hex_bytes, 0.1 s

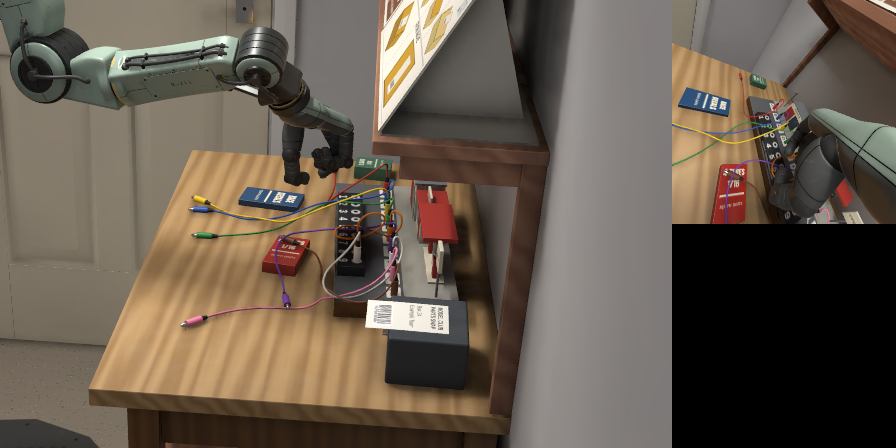R 4 725 1643, 5 100 -5, 71 0 71, 12, tips 22 34 129, 23 79 131, 8 52 89, -14 48 80. Camera 866, 2 44 90, 100 -5 0

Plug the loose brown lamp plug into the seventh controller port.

81C7DB8C581B8B079CE4E800800800800800800800800800800800800
